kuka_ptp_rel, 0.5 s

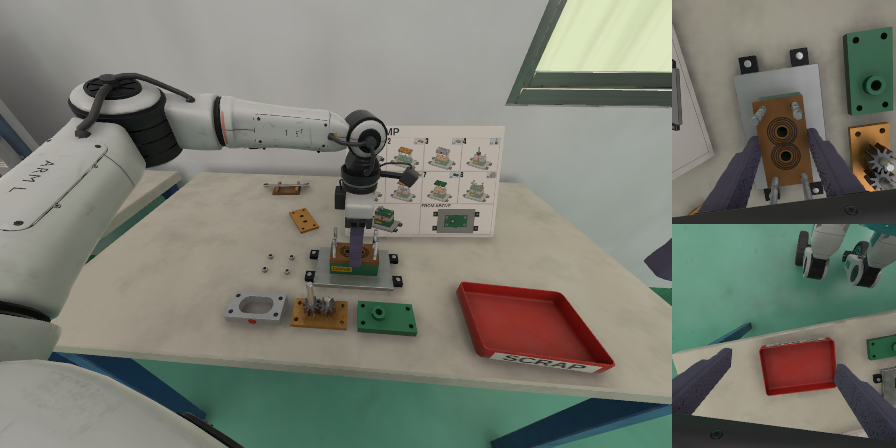R joints 145 47 -116 96 -52 103 -135, 400 -259 273, 0 1 -100, 0 100 1, 128. L joints 109 30 -108 89 -74 82 -15, 501 142 63, 0 0 -100, -94 -33 0, 58. Torso joints 298. Base. Head 24 38. Camera 149 35 429, 72 32 -62, 40 -92 0

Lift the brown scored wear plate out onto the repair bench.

R: PTP_REL {A1 0.03, A2 0.03, A3 0.00, A4 0.06, A5 0.00, A6 -0.01, A7 0.03}
L: PTP_REL {A1 5.41, A2 -0.73, A3 3.95, A4 -3.77, A5 4.51, A6 7.85, A7 -1.93}
L: GRIP(47.7)
